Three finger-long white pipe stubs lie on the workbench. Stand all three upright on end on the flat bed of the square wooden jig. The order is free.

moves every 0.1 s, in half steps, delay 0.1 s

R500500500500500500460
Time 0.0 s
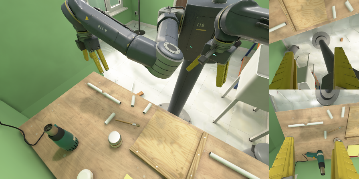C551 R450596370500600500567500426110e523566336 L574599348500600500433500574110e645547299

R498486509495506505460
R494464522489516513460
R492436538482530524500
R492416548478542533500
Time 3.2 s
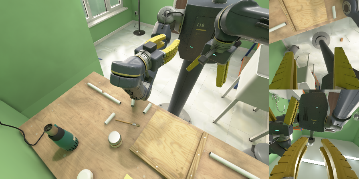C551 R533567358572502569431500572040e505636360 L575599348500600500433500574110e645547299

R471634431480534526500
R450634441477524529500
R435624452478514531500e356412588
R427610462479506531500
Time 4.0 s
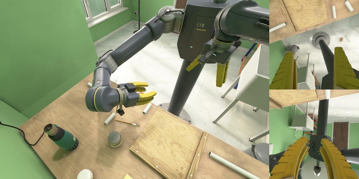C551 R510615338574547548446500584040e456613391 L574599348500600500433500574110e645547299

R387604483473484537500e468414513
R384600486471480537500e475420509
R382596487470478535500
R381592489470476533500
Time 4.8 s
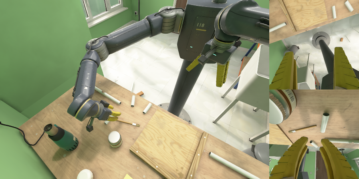C551 R463653334532588536424501565040e446592397 L574599348500600500433500574110e645547299

R451536497485488513500
R476518496491494507500
R493506498497498503500
hold
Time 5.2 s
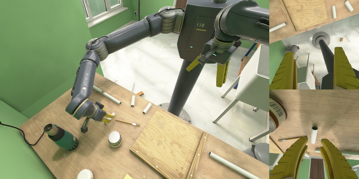C551 R454660333522593530419500559040e445594401 L574599348500600500433500574110e645547299

hold
hold
R502502499
R502516499
R504534499
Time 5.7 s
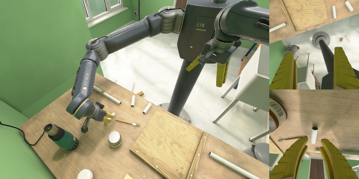C551 R455660333522593530419500559040e445594401 L574599348500600500433500574110e645547299

R502548499
R502550499
R502538499
R502522499
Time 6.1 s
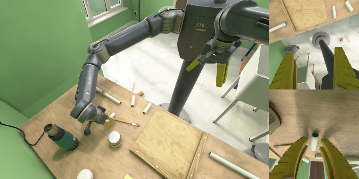C551 R455669333522593531419500559040e446599400 L574599348500600500433500574110e645547299

hold
hold
R500500500500500500460
hold
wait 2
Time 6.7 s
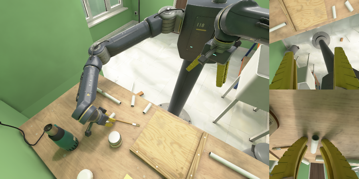C551 R455671333522593530419500559040e447600400 L574599348500600500433500574110e645547299

hold
hold
hold
hold
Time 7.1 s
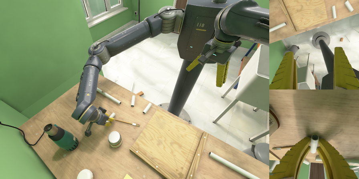C551 R455671333522593530419500559019e447600400 L574599348500600500433500574110e645547299

hold
hold
R506480498499498502500
R515458494495494504500
R537440484482480511500e488480518
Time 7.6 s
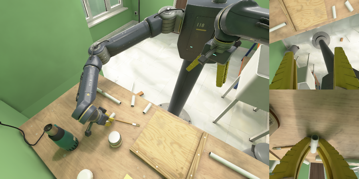C551 R456670333522593530419500558019e447599400 L574599348500600500433500574110e645547299

R560438475471466516500
R576442467464456518500
R581452463461456515500
R585464462460456511500
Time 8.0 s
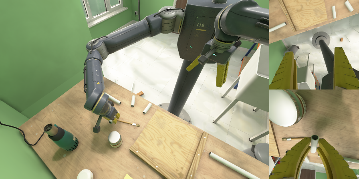C551 R466657328507599516408500540019e444595403 L575599348500600500433500574110e645547299

R587470463459456509500
R589474461458458505500
R591478460457456502500
R591484460456456498500
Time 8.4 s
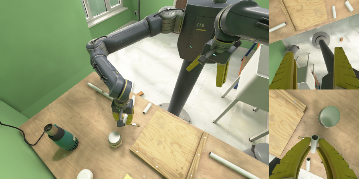C551 R484650321498599487401499510019e444597404 L574599348500600500433500574110e645547299

R591486460455456496500
R591490462457456493500
R591492462458456489500
R589496463458456485500
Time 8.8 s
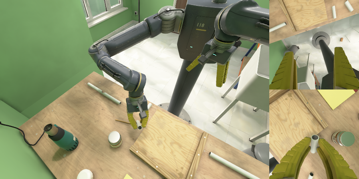C551 R503647313508591459402499479019e446603405 L574599348500600500433500574110e645547299

R585500464460456482500
R584504466461456480500
R584508466462456475500
R580514467463456473500
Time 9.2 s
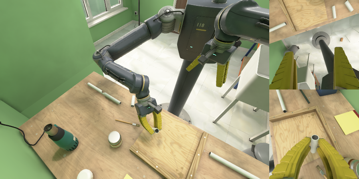C551 R521646306533574442413500450019e448614407 L574599348500600500433500574110e645547299

R572520470467456470500
R560526475471460471500
R543530482475466472500
R526530489481474478500
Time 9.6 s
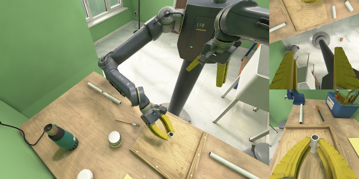C551 R536649300563552442433500426019e454626407 L574599348500600500433500574110e645547299

R512526492487482483500
R505514496492490492500
hold
hold
